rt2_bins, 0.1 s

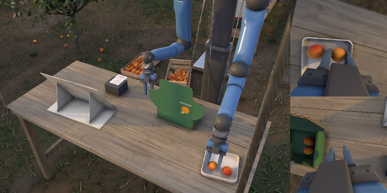R 403 -249 115, 34 20 -92, 33 -94 -9, 29. L 666 275 42, 40 4 -91, 10 -100 0, 44. Base. Camera 1532 458 1120, -66 -43 -61, -52 85 -3

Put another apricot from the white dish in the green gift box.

0 128 128 128 128 128 128 176 121 126 139 128 128 128 143 128 128 128
